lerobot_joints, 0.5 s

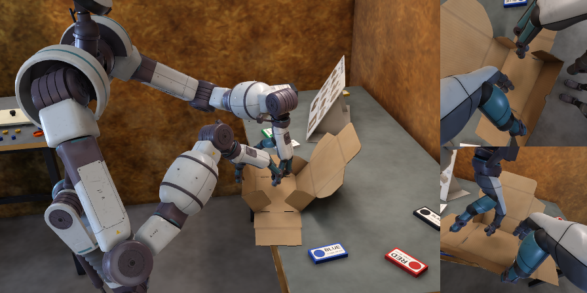R joints 31 31 -37 130 18 -86 62, 547 -43 124, 2 31 -95, 100 -8 -1, 99, tips 21 -1 153, 30 118 155, 6 118 155. L joints 62 27 -55 98 55 -108 16, 590 91 105, -51 40 -76, -60 47 65, 98, tips 21 1 154, 30 -116 155, 6 -118 154. Torso joints 539. Base. Camera 487 -1345 946, -4 88 -47, 100 0 -7
{"right_j1.pos": 31.3, "right_j2.pos": 31.2, "right_j3.pos": -37.1, "right_j4.pos": 130.1, "right_j5.pos": 17.6, "right_j6.pos": -85.8, "right_j7.pos": 61.5, "right_grip.pos": 83, "right_thumb_x.pos": 21.3, "right_thumb_y.pos": -1.4, "right_thumb_z.pos": 153.4, "right_index_x.pos": 30.2, "right_index_y.pos": 118.2, "right_index_z.pos": 155.0, "right_middle_x.pos": 5.9, "right_middle_y.pos": 117.8, "right_middle_z.pos": 154.7, "left_j1.pos": 61.6, "left_j2.pos": 27.3, "left_j3.pos": -54.7, "left_j4.pos": 97.9, "left_j5.pos": 55.2, "left_j6.pos": -108.5, "left_j7.pos": 16.0, "left_grip.pos": 82, "left_thumb_x.pos": 21.4, "left_thumb_y.pos": 0.8, "left_thumb_z.pos": 153.7, "left_index_x.pos": 29.5, "left_index_y.pos": -116.0, "left_index_z.pos": 155.3, "left_middle_x.pos": 5.7, "left_middle_y.pos": -118.3, "left_middle_z.pos": 154.5, "t1.pos": 539.2, "forward.pos": 0.0, "left.pos": 0.0, "turn_left.pos": 0.0}

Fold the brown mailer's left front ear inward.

{"right_j1.pos": 36.5, "right_j2.pos": 33.1, "right_j3.pos": -37.4, "right_j4.pos": 128.0, "right_j5.pos": 28.2, "right_j6.pos": -88.5, "right_j7.pos": 53.0, "right_grip.pos": 100, "right_thumb_x.pos": 21.3, "right_thumb_y.pos": -13.6, "right_thumb_z.pos": 152.5, "right_index_x.pos": 30.2, "right_index_y.pos": 129.4, "right_index_z.pos": 154.0, "right_middle_x.pos": 5.9, "right_middle_y.pos": 130.1, "right_middle_z.pos": 154.8, "left_j1.pos": 53.0, "left_j2.pos": 38.1, "left_j3.pos": -45.3, "left_j4.pos": 112.5, "left_j5.pos": 54.8, "left_j6.pos": -97.5, "left_j7.pos": 21.0, "left_grip.pos": 57, "left_thumb_x.pos": 21.4, "left_thumb_y.pos": -12.9, "left_thumb_z.pos": 153.0, "left_index_x.pos": 29.5, "left_index_y.pos": -104.2, "left_index_z.pos": 154.4, "left_middle_x.pos": 5.7, "left_middle_y.pos": -103.1, "left_middle_z.pos": 154.4, "t1.pos": 539.5, "forward.pos": -0.1, "left.pos": -0.1, "turn_left.pos": 0.0}
